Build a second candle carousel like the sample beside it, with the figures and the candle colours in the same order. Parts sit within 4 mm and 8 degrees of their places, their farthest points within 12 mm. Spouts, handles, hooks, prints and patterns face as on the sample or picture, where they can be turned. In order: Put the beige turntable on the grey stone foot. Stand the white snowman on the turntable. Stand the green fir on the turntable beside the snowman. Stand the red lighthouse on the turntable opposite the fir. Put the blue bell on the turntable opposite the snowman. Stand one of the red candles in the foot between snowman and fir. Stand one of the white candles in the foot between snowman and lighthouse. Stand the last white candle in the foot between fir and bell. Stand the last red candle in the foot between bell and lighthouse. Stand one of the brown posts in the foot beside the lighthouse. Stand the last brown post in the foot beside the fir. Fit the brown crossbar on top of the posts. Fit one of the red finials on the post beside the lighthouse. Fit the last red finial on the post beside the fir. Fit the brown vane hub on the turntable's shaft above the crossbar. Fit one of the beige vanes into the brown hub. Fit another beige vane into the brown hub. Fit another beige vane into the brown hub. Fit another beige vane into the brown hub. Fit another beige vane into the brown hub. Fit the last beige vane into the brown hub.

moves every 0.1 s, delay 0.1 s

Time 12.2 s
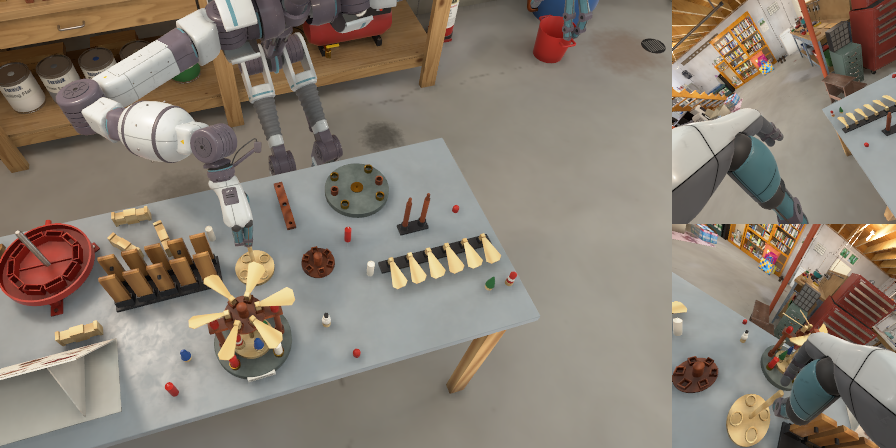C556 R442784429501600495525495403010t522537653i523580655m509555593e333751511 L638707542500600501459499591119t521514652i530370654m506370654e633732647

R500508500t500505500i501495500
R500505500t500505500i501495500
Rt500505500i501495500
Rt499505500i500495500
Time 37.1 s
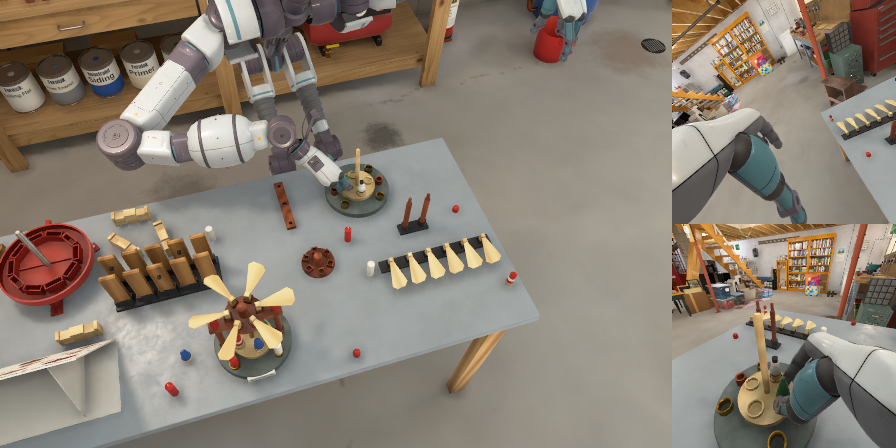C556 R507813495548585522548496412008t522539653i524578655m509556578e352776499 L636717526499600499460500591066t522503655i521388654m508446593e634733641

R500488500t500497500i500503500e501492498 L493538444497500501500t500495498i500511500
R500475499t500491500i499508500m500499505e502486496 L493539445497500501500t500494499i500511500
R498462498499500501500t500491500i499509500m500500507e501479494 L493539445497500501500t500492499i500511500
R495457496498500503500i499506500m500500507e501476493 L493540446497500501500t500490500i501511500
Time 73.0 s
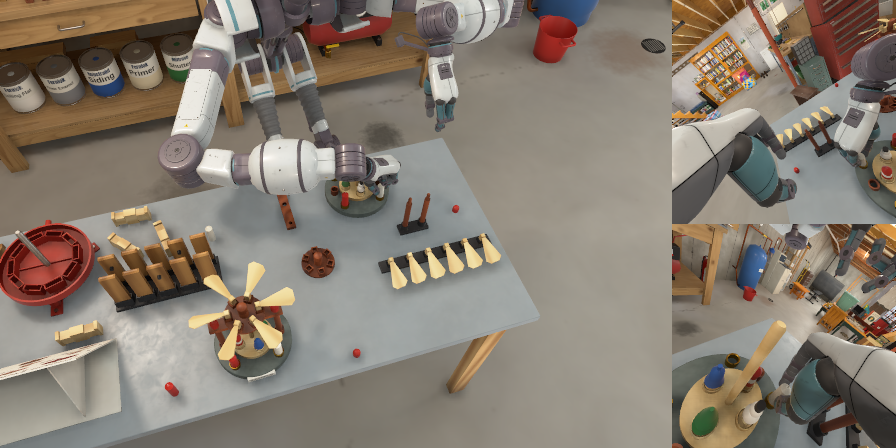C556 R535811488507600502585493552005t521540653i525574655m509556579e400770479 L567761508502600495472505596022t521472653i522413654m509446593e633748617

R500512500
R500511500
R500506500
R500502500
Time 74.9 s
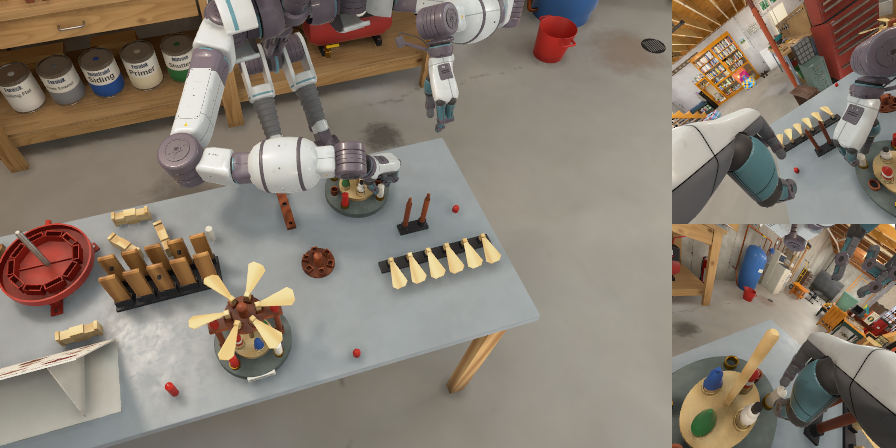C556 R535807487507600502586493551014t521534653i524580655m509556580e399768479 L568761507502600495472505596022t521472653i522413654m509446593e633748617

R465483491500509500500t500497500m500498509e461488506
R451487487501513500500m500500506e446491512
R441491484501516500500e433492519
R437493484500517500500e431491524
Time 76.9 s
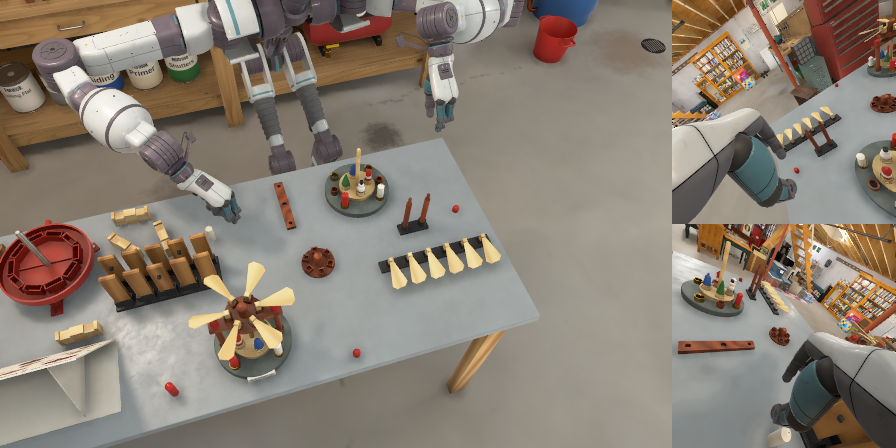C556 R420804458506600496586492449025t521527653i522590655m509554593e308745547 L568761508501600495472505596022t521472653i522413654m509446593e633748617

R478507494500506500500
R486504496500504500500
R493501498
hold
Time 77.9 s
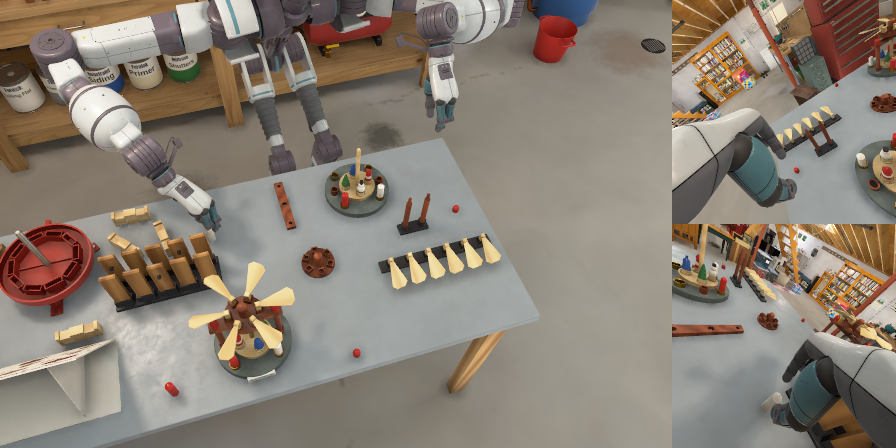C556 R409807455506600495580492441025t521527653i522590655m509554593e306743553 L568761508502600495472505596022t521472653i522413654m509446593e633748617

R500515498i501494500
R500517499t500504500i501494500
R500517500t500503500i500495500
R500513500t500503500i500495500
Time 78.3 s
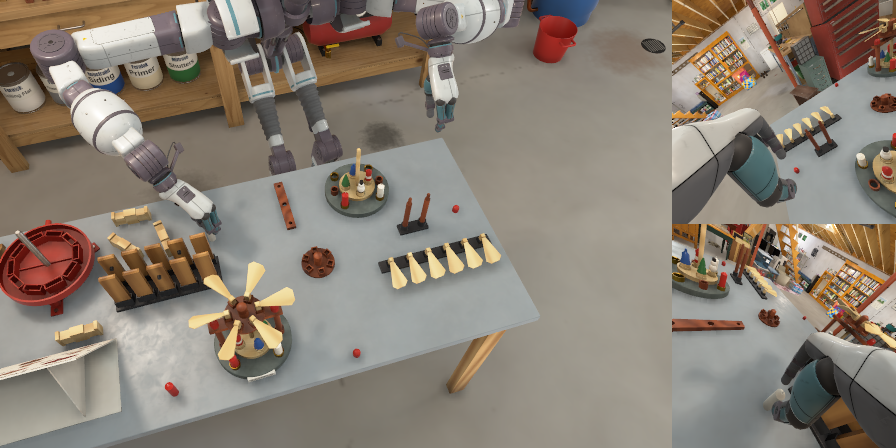C556 R409812455506600496580492441017t521532653i523583655m509554593e306743552 L568761507502600495472505596022t521472653i522413654m509446593e633748617

R500509500t500504500i501495500
R500505500t500504500i501494500
Rt500504500i501494500
R500501500t500504500i501495500
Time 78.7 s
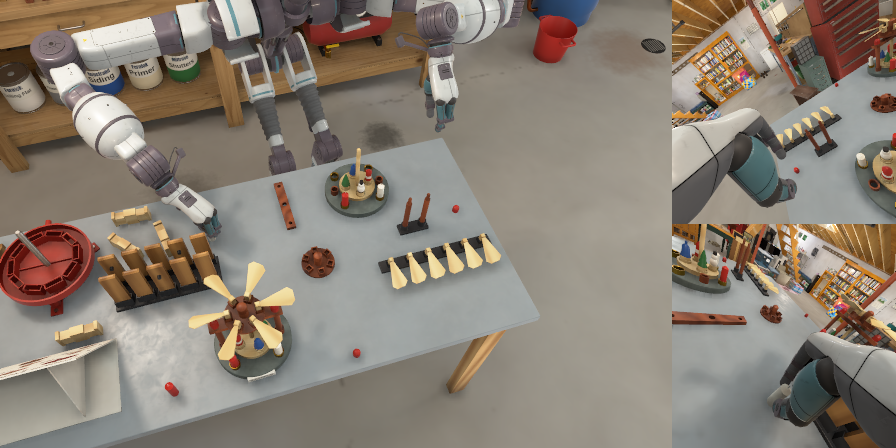C556 R409816455506600495580492441010t522536653i524577655m509554593e306744552 L568761508502600495472505596022t521472653i522413654m509446593e633748617

Rt500499500i500499500
Rt500505499i500495498m500500499
Rt501510497i501489496m500500496
R501499500t501514496i502486495
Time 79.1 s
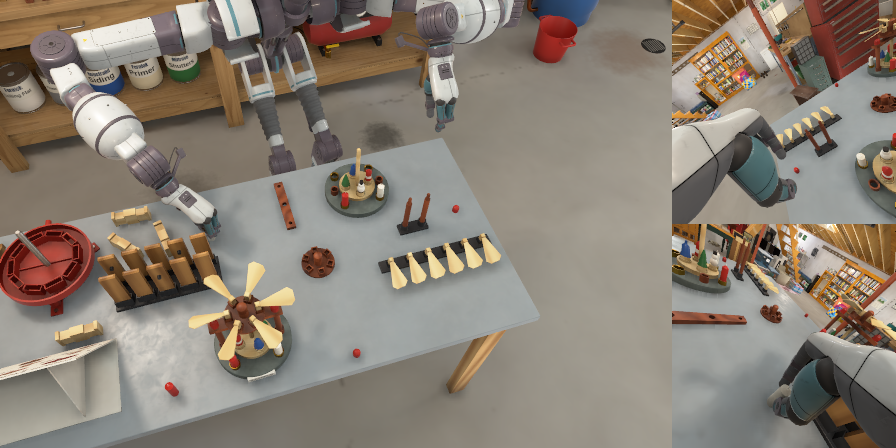C556 R409817455506600495580492441007t521537653i524574655m509554593e306744552 L568761508502600495472505596022t521472653i522413654m509446593e633748617

R504491502500499500500m500500496
R510482506500497500500t501514496m500500496
R522479513500494500500m500500496
R534482519500491501500m500500496
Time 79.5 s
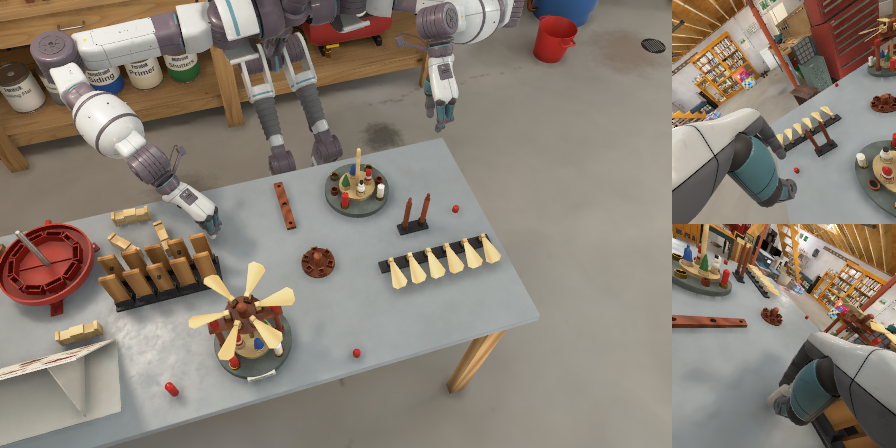C556 R410813455506600495581492442005t521538653i524573654m509554588e306743552 L567761507502600495472505596022t521472653i522413654m509446593e633748617

R544484525500487500500t502513497m500500496
R550485528500485500500
R553486531501484500500m500500496
R554488531501484500500
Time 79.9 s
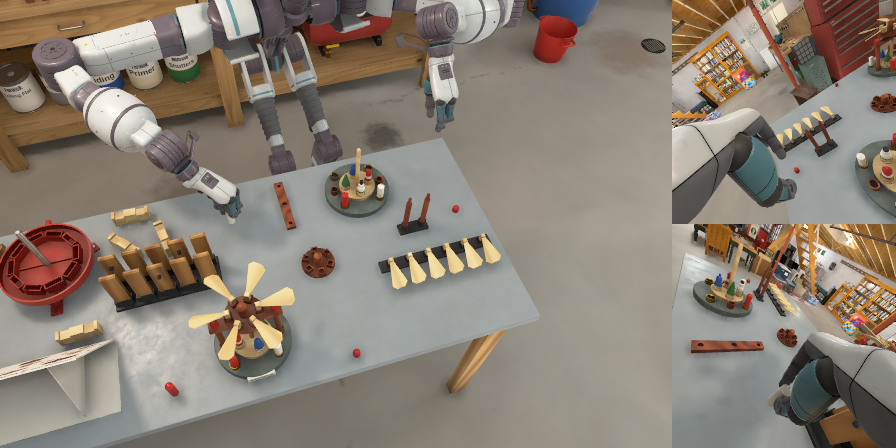C556 R427806465506600496590493456005t521538653i524573654m509555583e309746545 L568761507502600495472505596022t521472653i522413654m509446593e633748617

R554490531501484500500
R555492531500484499500m500501498e524510461
R555495531500484499500e527509460
R556496531500484500500e531511457
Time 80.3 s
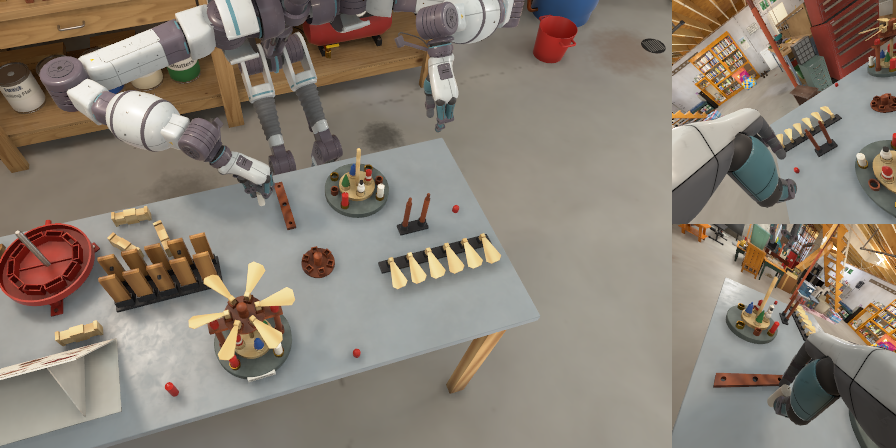C556 R449802478507600498597493477005t521538653i524573654m509555580e317751531 L568761508502600495472505596022t521472653i522413654m509446593e633748617

R556499533501484500500e537513455
R555500532501484500500
R554503531501484499500 L500501500
R553504530501485499500
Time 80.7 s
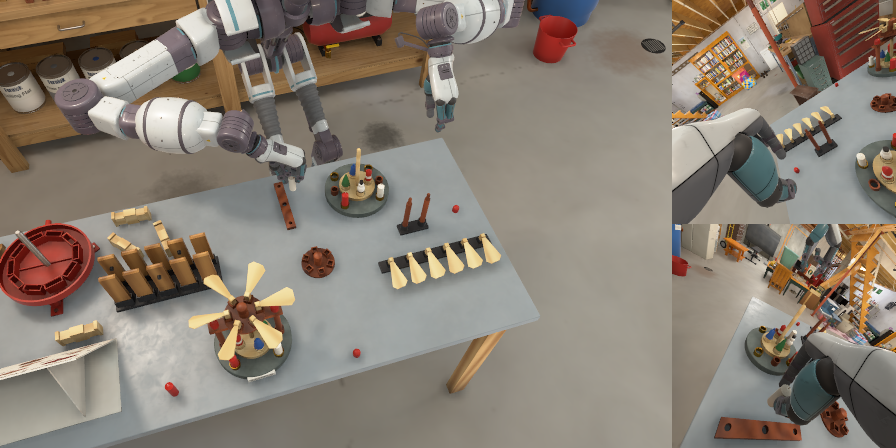C556 R471801490506600500600494499006t521538653i524573654m509556579e332755513 L568761508502600495472505596022t521472653i522413654m509446593e633748617

R548505527500487499500
R541504524500488500500e542509470
R533505519500490500500e535506477
R526505515500492499500e529505483
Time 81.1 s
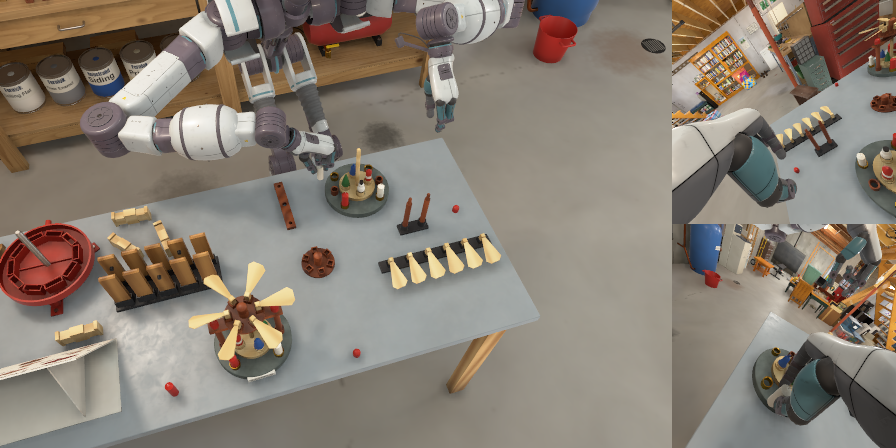C556 R491803502506600501598494519006t521538653i524573654m509556579e350761498 L568761507502600495472505596022t521472653i522413654m509446593e633748617

R518506511500495499500t503514496
R511504506500497499500
R505502502
hold
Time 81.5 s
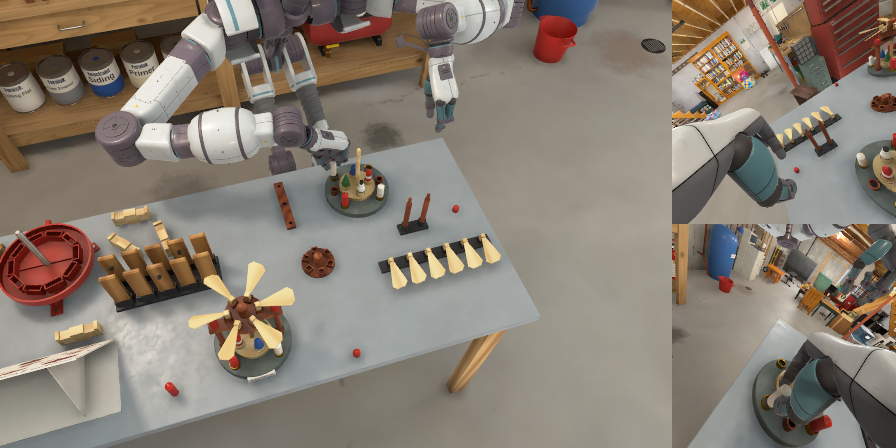C556 R500805506507600502596493527006t521538653i524573654m509556579e359763492 L568761507502600495472505596022t521472653i522413654m509446593e633748617

hold
hold
hold
R500503501t503520494i503481494
R501506502t504522493i504479492
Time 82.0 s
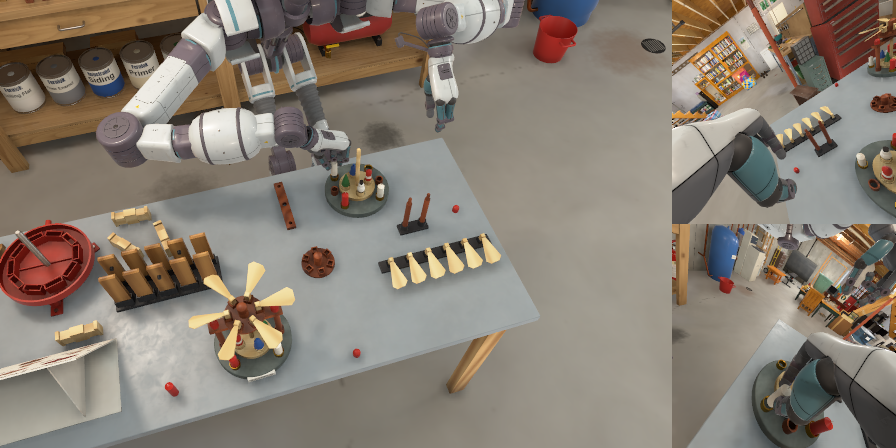C556 R500805507507600502596493527006t521538653i524573654m509556579e359763492 L568761508502600495472505596022t521472653i522413654m509446593e633748617

R501507502t504523493i504478492
R500507501
R500508500500500501500t504523492
R500509500500500502500
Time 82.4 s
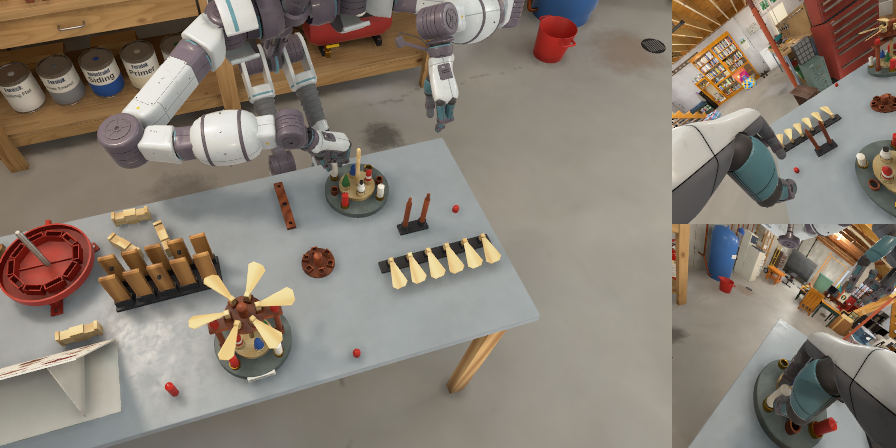C556 R500808507507600502596493527005t522539653i525573655m509556579e359764492 L568761508502600495472505596022t521472653i522413654m509446593e633748617

R501511500
R500515500
R500516500
R500512500
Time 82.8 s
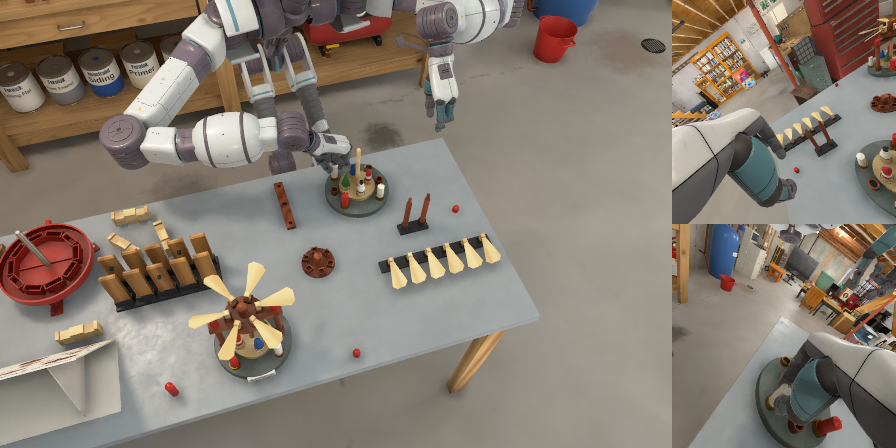C556 R500811507505600502596494527005t521539653i525573655m509556579e360765492 L568761508502600495472505596022t521472653i522413654m509446593e633748617

R500511501
R500510500t502522493i503477491
R500506500
R499501500
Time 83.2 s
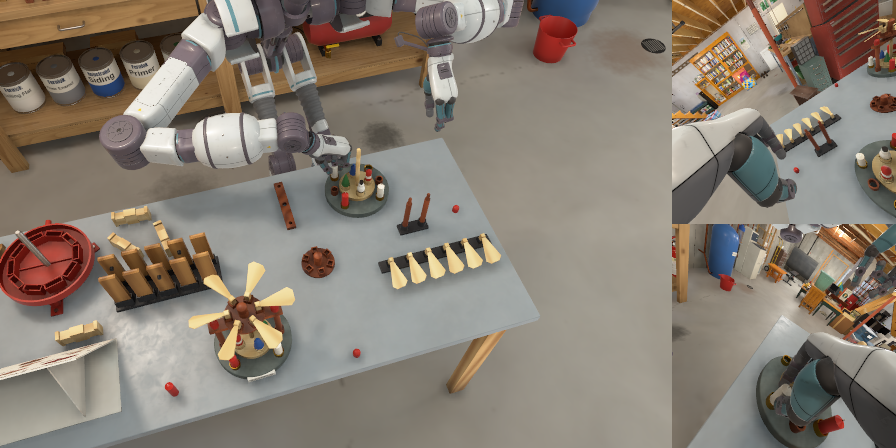C556 R500812507506600501596494527005t521539652i524572655m509556579e360766492 L567761508502600495472505596022t521472653i522413654m509446593e633748617

R500501500
R500501500
hold
hold
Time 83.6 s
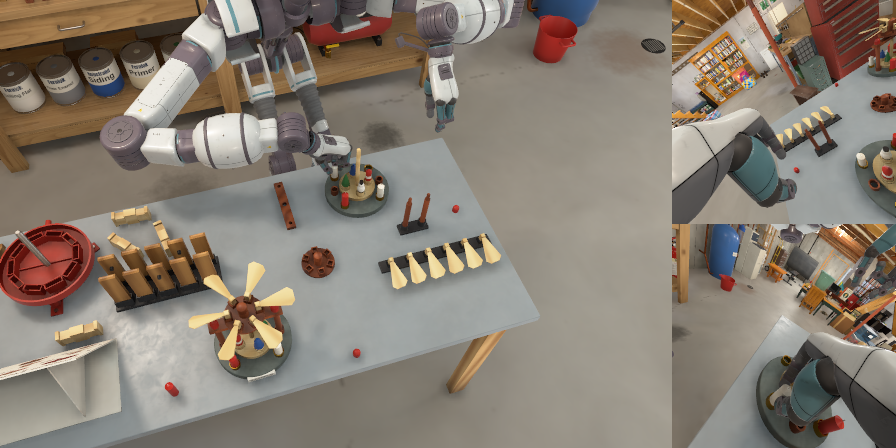C556 R500811507505600502596494527005t520539652i524572655m509556579e360766492 L568761508502600495472505596022t521472653i522413654m509446593e633748617

hold
Rt502512497i502488496
R500500500t500501500i500499500
Rt500499500i500501500
hold
Rt500500499i500501500
R499498500t500499500
R499487499t500495500i499505500m500500501
R498476498t501491500i498512499m500500502e498487499
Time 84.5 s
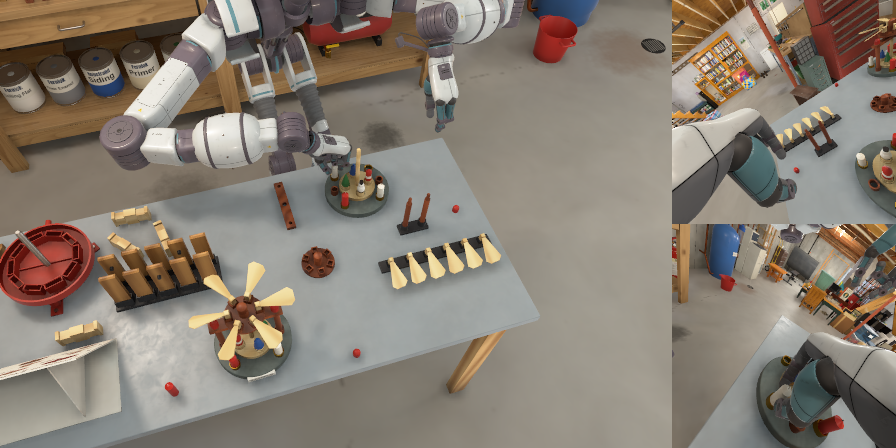C556 R500811507505600502596494527009t520536653i524575655m509556579e360766492 L568761507502600495472505596022t521472653i522413654m509446593e633748617

R493473495500502500500t501489501i498516499m500499509e492485502
R484477491500504500500t501493501i498511500m500499506e483486508
R470484484500507500500t501497500i500504500m500498509e468488518
R458487476500511500500t501500500m499500507e455487528
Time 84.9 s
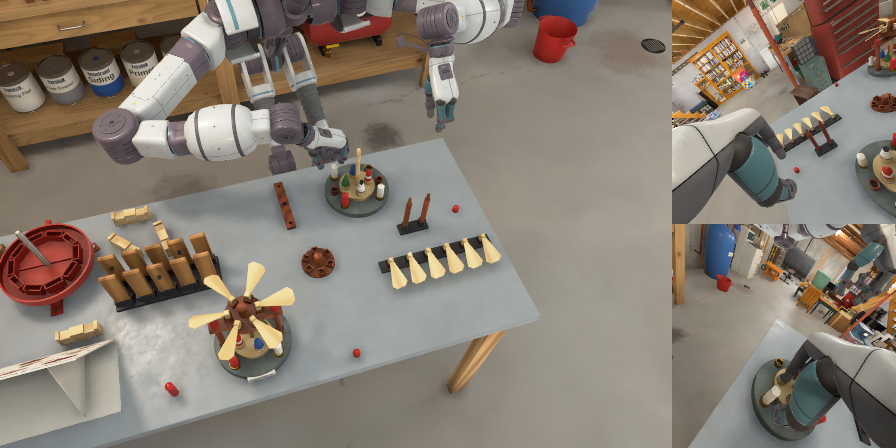C556 R496801505506600501597494524026t521526653i522590655m509554586e357761493 L568761508501600495472505596022t521472653i522413654m509446593e633748617

R449489469500513500500i500499500e450487535
R446488465500514500500e450487539
R446488463500515500500e455487540
R448487461500516501500m500500501
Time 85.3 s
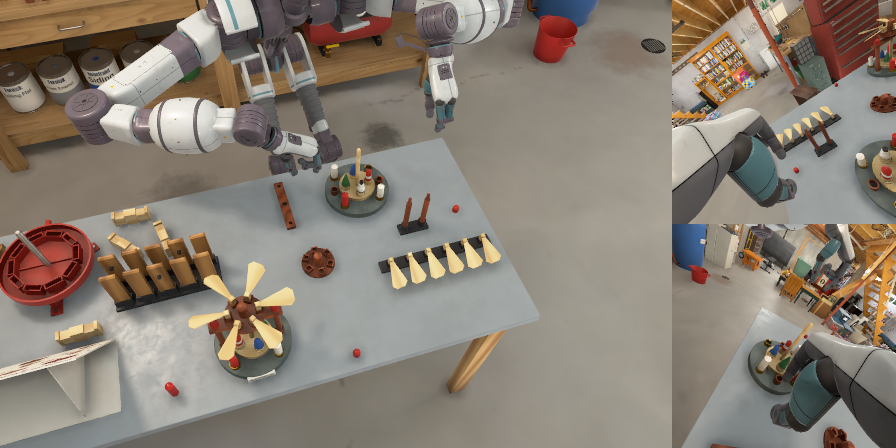C556 R475796492506600500600494505026t521526653i522590655m508554592e338756506 L567761508501600495472505596022t521472653i522413654m509446593e633748617

R449488460500516501500
R450487457500516500500
R452488456500516500500
R454487454500516501500
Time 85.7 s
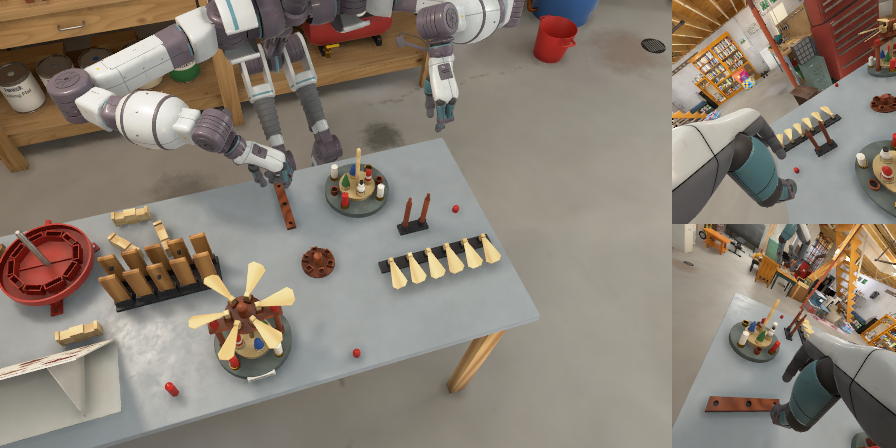C556 R455791475507600499598493483025t521526653i522590655m508554593e324751522 L568761508501600495472505596022t521472653i522413654m509446593e633748617

R456487452500516501500
R458486450499516500500
R459487448499516500500
R462487447499517501500
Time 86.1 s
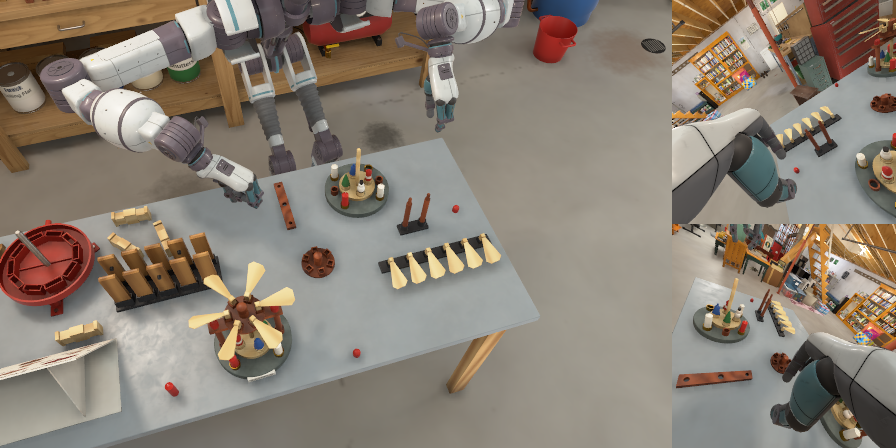C556 R437785456507600498592493461025t521526653i522590655m508554593e318749530 L568761508501600495472505596022t521472653i522413654m509446593e633748617

R464488445499517501500
R467489444499517501500e505498492
R469493442499517501500e508498487
R472497440499517501500
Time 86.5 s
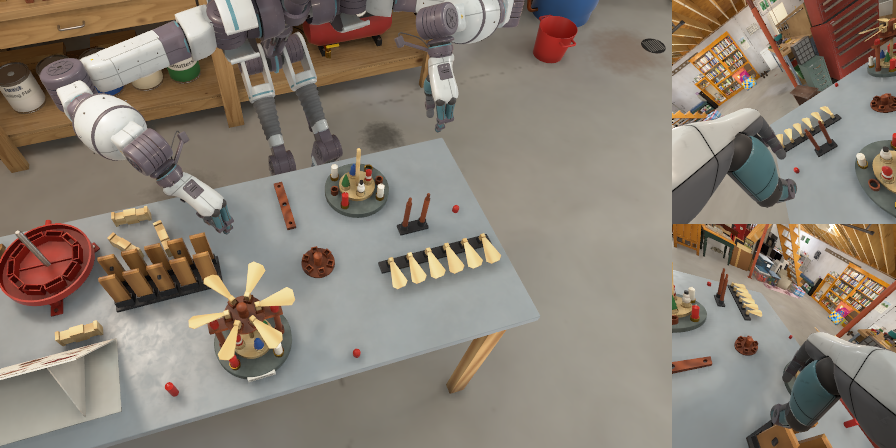C556 R421780434506600497580494441025t521526653i522590655m508554593e318748529 L568761507502600495472505596022t521472653i522413654m509446593e633748617

R474500438499517501500
R477501437499517500500
R479505436498517501500
R482509436498516501500
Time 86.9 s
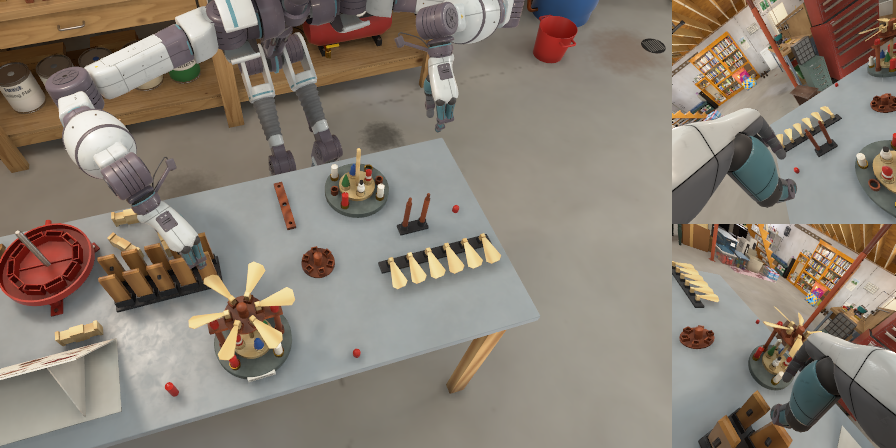C556 R410780409505600496564494424025t521526653i522590655m508554593e324749521 L568761508502600495472505596022t521472653i522413654m509446593e633748617

R485513436498516501500e526503472
R487516436498516501500
R490521436498515501500
R492526438498515501500
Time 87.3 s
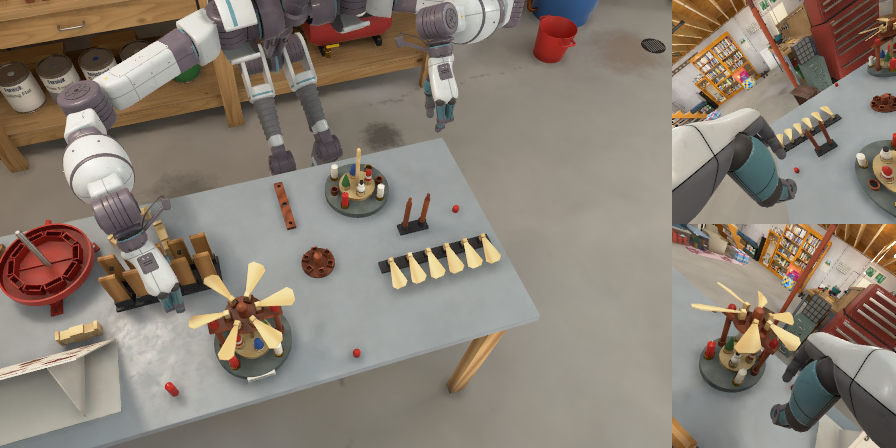C556 R403785383504600495546494411025t521526653i522590655m508554593e334751510 L568761508502600495472505596022t521472653i522413654m509446593e633748617

R495531440498514501500
R497533442498513501500e545507468
R499532447498512501500
R500528453498511502500
